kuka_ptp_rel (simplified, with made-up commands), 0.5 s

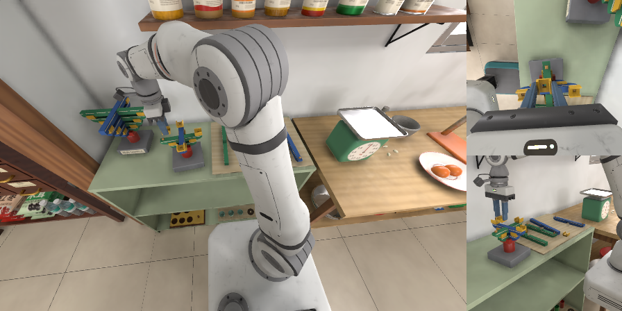R joints -40 21 88 0 71 123, 472 350 212, 1 0 -100, 99 13 1, 29. Torso joints 385. Base. Camera -1 142 610, 62 -7 -78, -11 -99 0

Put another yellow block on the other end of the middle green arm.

PTP_REL {A1 -0.91, A2 2.21, A3 -1.53, A4 -0.02, A5 -0.67, A6 0.92}
GRIP(0.5)
